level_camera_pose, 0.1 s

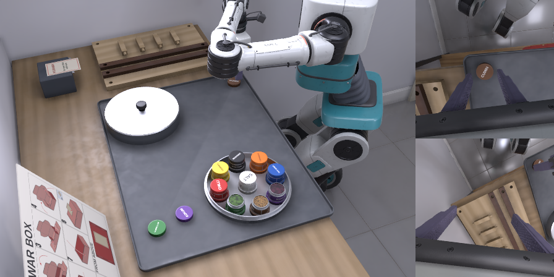R -31 730 1541, 0 100 0, -25 0 -97, 128. L 83 925 1296, 0 100 0, 38 0 -92, 58. Base. Camera 983, -1 69 72, 100 1 0
R492682635500600500475500403128 L521731574500600500538500408058 B500500500

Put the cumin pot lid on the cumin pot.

L521737574500600500538500408058
